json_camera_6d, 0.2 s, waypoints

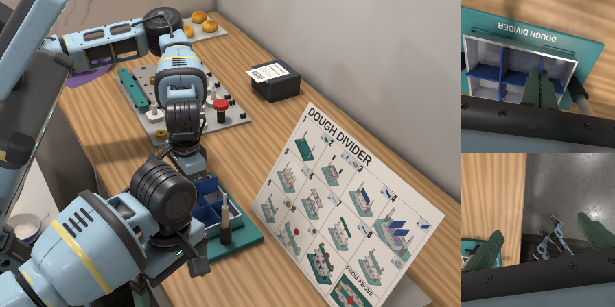R -90 218 917, 1 79 61, -65 47 -60, 110. L -99 87 1347, 1 80 61, -49 -53 70, 2. Base. Camera 1789, -1 -79 -61
{"right": {"position": [-0.090, 0.218, 0.917], "rotation": [0.756, 0.394, -0.523, -0.654, 0.465, -0.596], "gripper": 0.110}, "left": {"position": [-0.099, 0.087, 1.347], "rotation": [-0.873, 0.300, -0.383, -0.487, -0.526, 0.697], "gripper": 0.002}, "base": [0.000, 0.000, 0.000]}

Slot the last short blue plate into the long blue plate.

{"right": {"position": [-0.090, 0.217, 0.916], "rotation": [0.756, 0.394, -0.522, -0.654, 0.465, -0.596], "gripper": 0.110}, "left": {"position": [-0.099, 0.090, 1.349], "rotation": [-0.873, 0.300, -0.383, -0.487, -0.526, 0.697], "gripper": 0.000}, "base": [0.000, 0.000, 0.000]}
